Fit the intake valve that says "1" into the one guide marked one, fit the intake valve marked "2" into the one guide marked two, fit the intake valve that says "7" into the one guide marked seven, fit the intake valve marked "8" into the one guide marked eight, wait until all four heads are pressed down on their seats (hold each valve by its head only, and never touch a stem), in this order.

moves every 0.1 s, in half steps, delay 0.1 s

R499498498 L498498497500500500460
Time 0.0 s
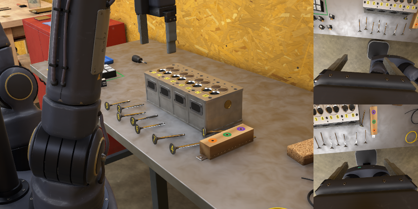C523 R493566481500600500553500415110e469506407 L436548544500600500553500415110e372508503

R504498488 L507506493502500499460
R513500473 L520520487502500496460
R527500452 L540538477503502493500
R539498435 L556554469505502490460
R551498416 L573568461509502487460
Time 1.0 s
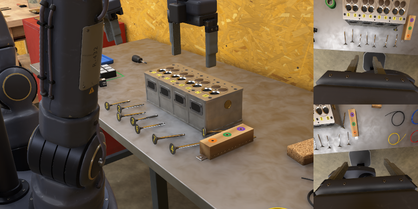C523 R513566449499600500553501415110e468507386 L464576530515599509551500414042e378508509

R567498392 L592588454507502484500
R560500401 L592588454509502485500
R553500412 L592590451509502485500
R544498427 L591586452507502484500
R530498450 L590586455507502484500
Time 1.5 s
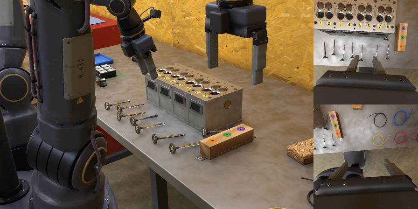C523 R529566423499600500553501415110e466508377 L488599518527595515550500413042e399510520

R517498470 L592588454509504485500
R504498488 L588582456509504485500
L583578459508502483500
R497498499 L575572462508502486500
L564562467506502487500e588536471
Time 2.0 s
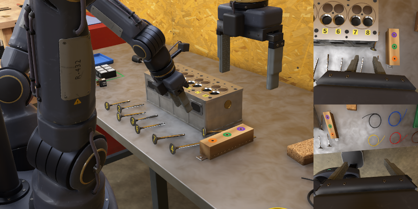C523 R533566417500600500553500415110e465508377 L511621507539590521548500412042e430518520

L546542478505502490500e560528479
L527524490505500492500
L512506497
hold
hold
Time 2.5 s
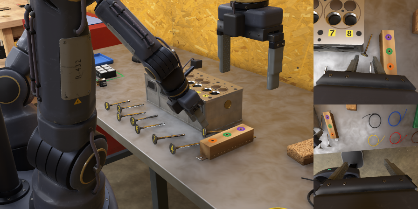C523 R533566417500600500553500415110e466508377 L520629502544587524547500412042e444524514

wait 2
R496498500
L496498500
R494498502
R496498500
L498498501
hold
L498500501
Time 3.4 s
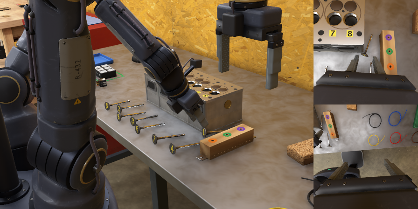C523 R532566417500600500553500415110e465508377 L520629503544587524547500412042e444524514

L499512503
L502524506
L504532507
L505534508
L504532507
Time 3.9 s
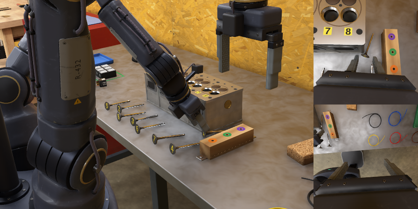C523 R532566417500600500553500415110e465508377 L521634504544587524547500412042e446526514

L502526506
L500518504
L500512504
L499506503
hold
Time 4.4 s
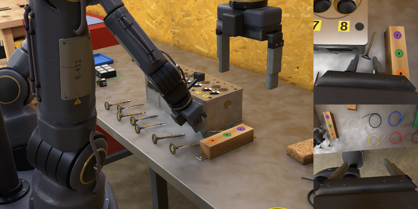C523 R532566417500600500553500415110e465508377 L522640505544587524547500412042e451529514

L497500499
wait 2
L498498501500502500497
L499500498
L503500493
L504500491
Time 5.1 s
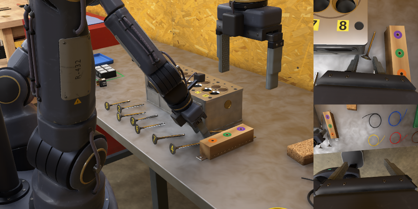C523 R532566417500600500553500415110e465508377 L522641505544587523547500411042e451529514

L504498491
L504498491
L505500490499502498500
L505500490
L504500491
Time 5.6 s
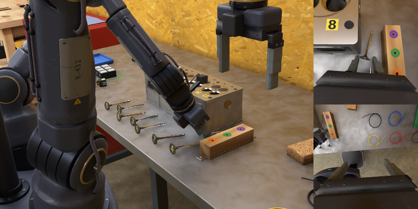C523 R532566417500600500553500415110e465508377 L524641502545587523546500411039e452530513

L504500491
L502500492500502500500
L501500494
L500498496
hold
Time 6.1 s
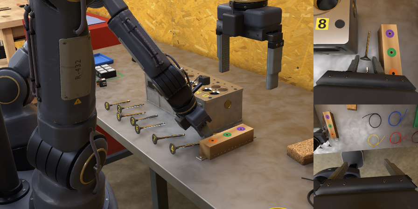C523 R532566417500600500553500415110e465508377 L525641500545587522545500411039e453531512

hold
hold
L498500501500500500461
hold
hold
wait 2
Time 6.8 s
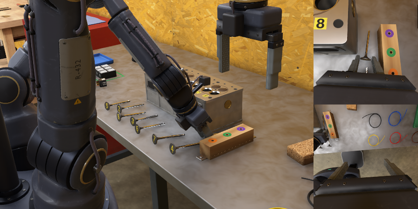C523 R532566417500600500553500415110e465508377 L525641500545587522545500411031e454531512

hold
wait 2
L497488499
L494478499
L492466495
L490460495
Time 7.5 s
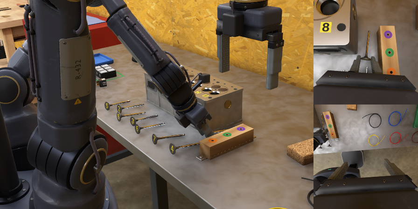C523 R532566417500600500553500415110e465508377 L524638500545587522545500411030e452530512

L490456495
L491456496
L492456491
L493450488498498501500
L491436486491490501500
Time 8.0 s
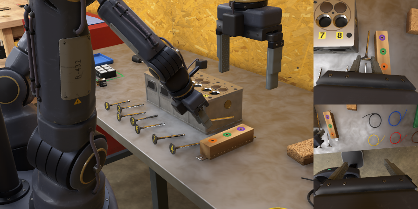C523 R532566417500600500553500415110e465508377 L523627498545587522545500411030e446524513

L492420491482480502500
L491408501469470503500e450484536
L490406511460462504500e448490545
L486414530455458504500
L481422545455456504500
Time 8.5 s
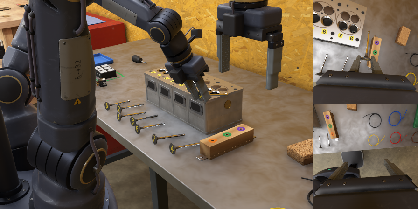C523 R532566417500600500553500415110e465508377 L521606498538592511565481426030e434520519

L476436563457456506500
L472446576455456507500
L469456590454456505500
L466466597455456504500
L465472602455456504500
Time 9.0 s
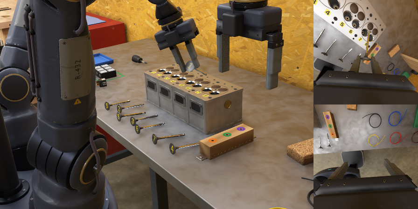C523 R532566417500600500553500415110e465508377 L514591517534593487588464469030e420519529

R497498499 L465478605457458506500
L465484610458458505500
L464490615457456506500e474530545
L464494612455456504500
L466496611455456504500
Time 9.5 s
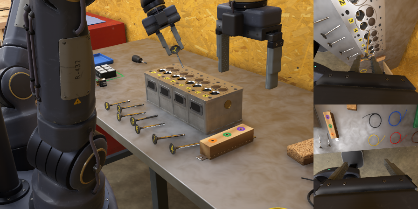C523 R532566417500600500553500415110e465508377 L506587545539585465592466520030e410523539

L469498605457456506500
L471502596457458506500
L475504589455456504500
L479506579458458505500
L484506564463462505500
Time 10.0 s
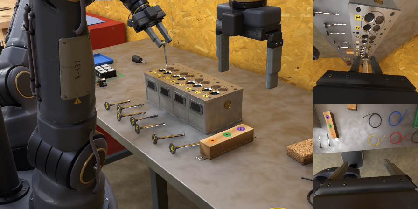C523 R532566418500600500553500415110e465508377 L499587571552570451576488564030e408534550

L487504551469468503500
L491502531479478501500
L494500513489488502500
hold
hold
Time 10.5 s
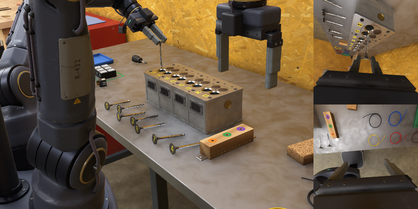C523 R532566418500600500553500415110e465508377 L496589581561561449561505579030e407540555

L499498498
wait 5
L500498496
hold
L500498496
hold
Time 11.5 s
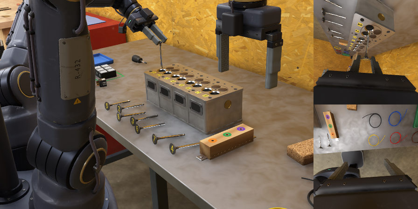C523 R532566418500600500553500415110e465508377 L497589581561562450561505579030e407540555

hold
L497514499
L497530499
L497538499
L499534498
L498528497
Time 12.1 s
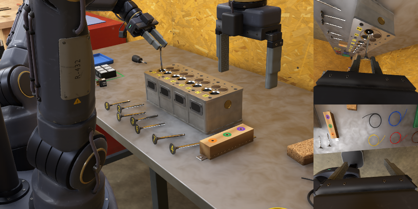C523 R532566418500600500553500415110e465508377 L496594581561561449561505579030e407541556

L499518498e496514509
L497508499e495512508
Le498506504
hold
hold
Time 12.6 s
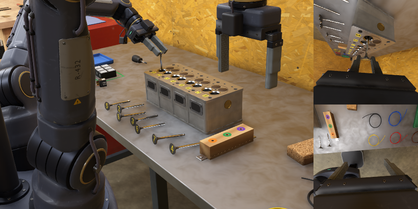C523 R532566418500600500553500415110e465508377 L496598581561562450561505579030e406544557

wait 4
L499500498
L501504497
L501506497
L499508498
L497508499
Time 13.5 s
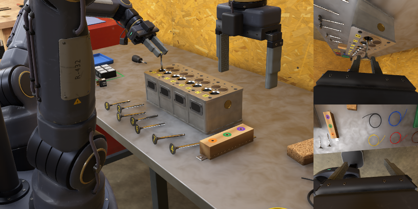C523 R532566418500600500553500415110e465508377 L497600581560562449561505579030e406544558

L499510498
L499510498499500498500
L499510498
L499510498
L501508497
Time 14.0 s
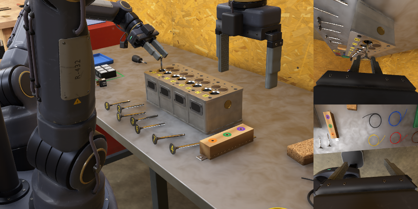C523 R532566418500600500553500415110e465508377 L496603581561561449561505579031e406545558

hold
hold
L499518498
L498534497
L497544499
L499538498501500502515
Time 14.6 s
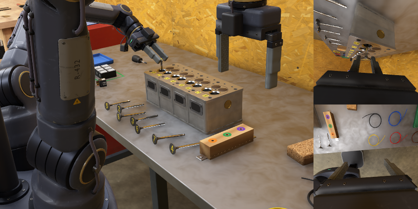C523 R532566418500600500553500415110e465508377 L496607581561561449561504579030e406547559

L498522497501500502507
hold
hold
hold
hold
hold
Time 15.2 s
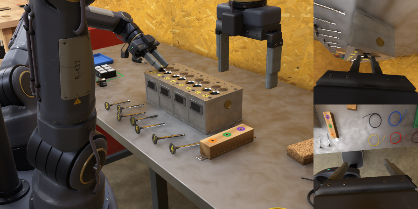C523 R532566418500600500553500415110e465508377 L496612581561561450561504579030e407549560

hold
L499498498
hold
L499496498
L499486498
L499476498
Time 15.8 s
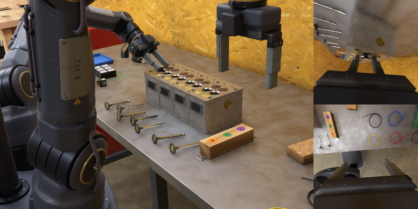C523 R532566418500600500553500415110e465508377 L496612581561561449561505579038e407549560

L499474498
L499480498
L499488498
L499494498
hold
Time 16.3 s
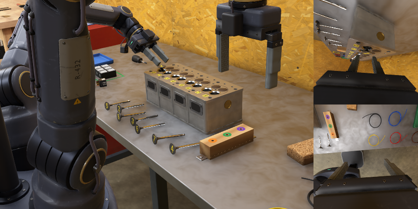C523 R532566418500600500553500415110e465508377 L496607581561561449561505579038e407547559

L499498498500500500469
hold
hold
hold
hold
hold
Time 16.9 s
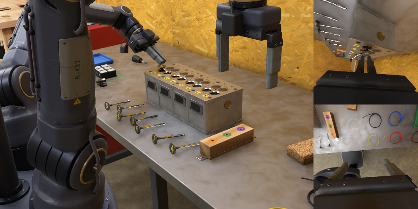C523 R532566418500600500553500415110e465508377 L496607581561561449561505579003e407547559

L499504498
L499516498
L499524498
L499526498
L498526497
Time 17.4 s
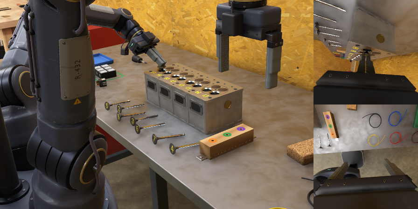C523 R532566418500600500553500415110e465508377 L496610581561561449561505579003e407548560

L496522498
L497516499
hold
L499510498
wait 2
L495504496
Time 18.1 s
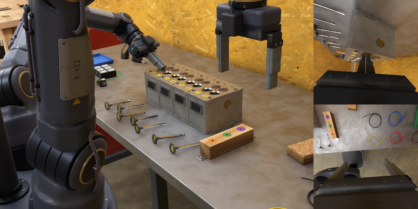C523 R532566417500600500553500415110e465508377 L496613581561561449561504579003e407550561

L490496492503502501539
L483486487510510501500
L478476483519518500500
L474474481531528500500
L468478480538536497500
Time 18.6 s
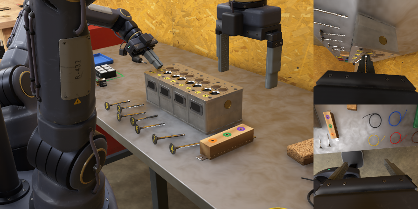C523 R532566418500600500553500415110e465508377 L493610579557565450568497574008e405546559

L465486477545542496500
L459494476545544496500
L458502474546544497500
L456508476546542497500
L458516474543542497500
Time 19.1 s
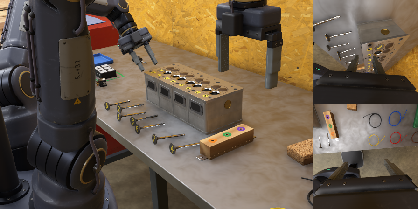C523 R532566418500600500553500415110e465508377 L483609573542582461589472537042e401535552

L453522475543542497500
L455524477543542497500e469468470
L455528477546542497500e468468468
L457530477544542498500
L458532474543542497500
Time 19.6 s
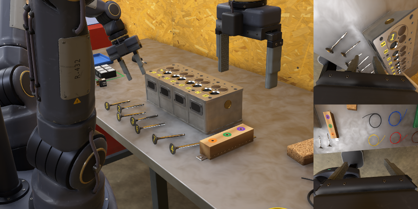C523 R532566418500600500553500415110e465508377 L472615567534592481592464489042e394525543

L459532476545542496500
L461530480545542496500
L465528482546542497500
L466528484543540497500
L469526484543540497500
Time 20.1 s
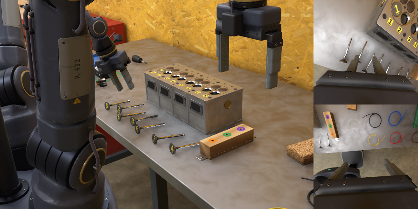C523 R532566417500600500553500415110e465508377 L462624562535594506578475442042e388518534

L474524488543540497500
L482516490537534498500
L485512491531528497500
L490506495522520498500
L494504494513514499500
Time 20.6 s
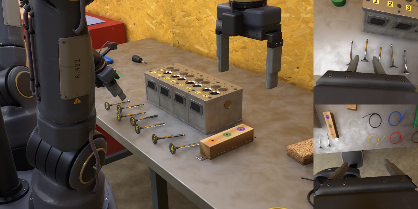C523 R532566418500600500553500415110e465508377 L457629560542587524555496417042e390514528

hold
L496500498503502501500
hold
hold
hold
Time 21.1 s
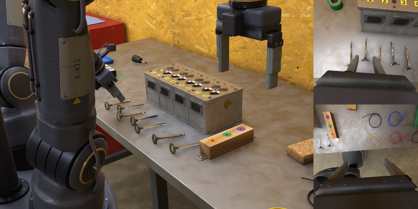C523 R532566418500600500553500415110e465508377 L457629559543586526551500414042e394512525

L500508496500500500500e525498494
L498514497500498500500e551494484
L499514498e558494480
L497510502e551496484
L496518500500498500500
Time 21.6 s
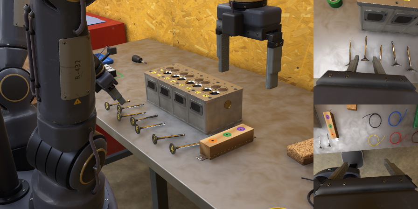C523 R532566417500600500553500415110e465508377 L457632559543586526552500415042e402511522

L496528498500496500500
L497534499
L497532499
L496524500
L497514499
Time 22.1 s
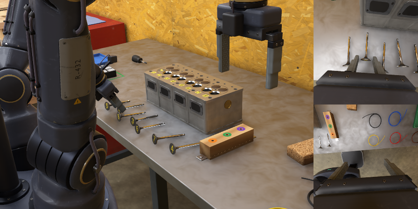C523 R532566418500600500553500415110e465508377 L456639559543586527553500415042e418514521

L499506498
hold
hold
hold
L497500499501500502460
L497500499501500502460
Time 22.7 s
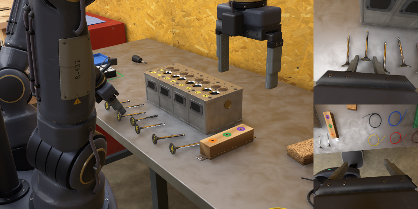C523 R532566417500600500553500415110e465508377 L456641559543586527553500415042e421515522

L499498498500500500460
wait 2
L497500499500500500490
L497500499500500500490
L497500499500500500490
hold
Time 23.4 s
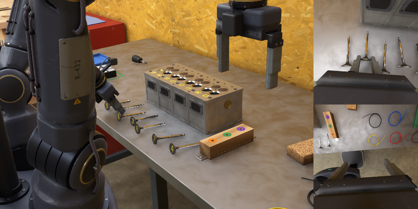C523 R532566417500600500553500415110e465508377 L456641559542586527553500415031e422515522

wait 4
L500494500
L500486500
L500478500
L499474498
L499474498
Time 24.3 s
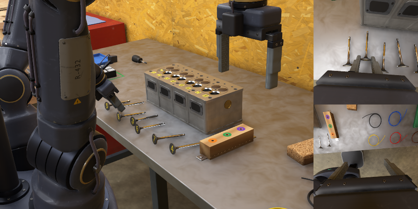C523 R532566417500600500553500415110e465508377 L456638559542587527553500415031e418514521

L499474498
L499472498
L500474500497498499500
L503482501496496500500e439504519
L501484502496494500500e439508524
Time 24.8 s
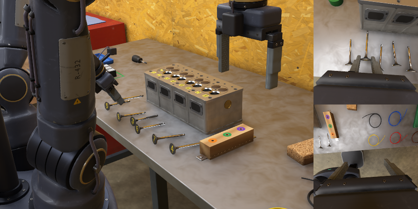C523 R532566417500600500553500415110e465508377 L457631559542587526554499416031e404511521

L501480497493494500500e439508519
L498476497493494500500e447506510
L501478497493494500500
L502482496493494500500
L503472498485486502500
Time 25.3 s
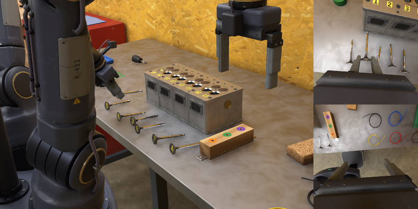C523 R532566417500600500553500415110e465508377 L457627559540589524559495420031e391513525

L505454497472476504500
L510436494460466504500
L516426492455462504500
L523422495454460505500
L526422500451460505500
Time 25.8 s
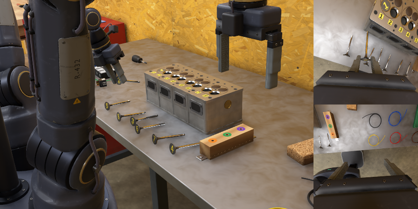C523 R532566418500600500553500415110e466508377 L460612558532595505578477442031e386512522

L533426503451460505500
L539430509454458505500
L546438513454458505500
L554448518454458505500
L562460523452458507500
